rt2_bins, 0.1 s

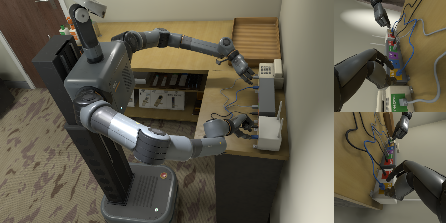R 644 -11 74, 68 0 -73, 22 95 20, 11, tips 16 27 124, 25 65 126, 6 44 67, -13 41 60. L 658 344 80, 68 -4 -73, -16 97 -21, 12, tips 16 -27 124, 25 -66 125, 6 -44 69, -13 -41 62. Base. Camera 559 -811 1002, -22 68 -70, 97 18 -14

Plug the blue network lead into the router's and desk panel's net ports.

0 117 124 133 127 126 119 188 128 128 128 128 128 128 128 128 129 128 128 129 118 141 132 130 126 136 192 128 128 128 128 128 128 128 128 129 128 128 129 128 128 128
